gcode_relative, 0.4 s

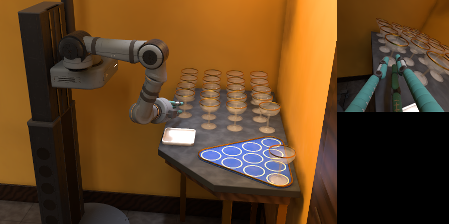R 431 90 66, 33 90 -28, 55 5 83, 25. Base. Camera 672 -1604 801, -15 90 -40, 99 17 1

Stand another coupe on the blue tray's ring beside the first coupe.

G91 G1 X16.9 Y44.9 Z-22.7
